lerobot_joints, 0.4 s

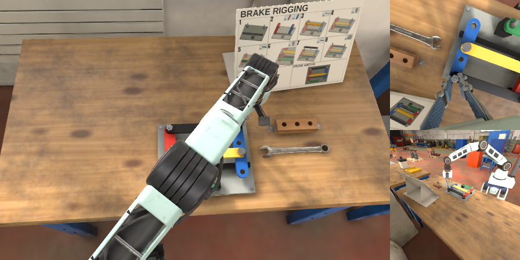R joints 57 54 14 60 -12 66 -69, 443 -497 932, 0 0 -100, -43 90 0, 18. Torso joints 363. Base. Camera 76 -222 1812, 38 -14 -91, -23 -97 5
{"j1.pos": 57.0, "j2.pos": 54.5, "j3.pos": 13.6, "j4.pos": 60.1, "j5.pos": -12.1, "j6.pos": 66.5, "j7.pos": -69.4, "grip.pos": 13, "t1.pos": 362.8, "forward.pos": 0.0, "left.pos": 0.0, "turn_left.pos": 0.0}

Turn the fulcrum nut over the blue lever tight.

{"j1.pos": 51.6, "j2.pos": 53.6, "j3.pos": 2.8, "j4.pos": 60.3, "j5.pos": -2.6, "j6.pos": 65.9, "j7.pos": -23.4, "grip.pos": 0, "t1.pos": 362.9, "forward.pos": 0.1, "left.pos": 0.0, "turn_left.pos": 0.0}
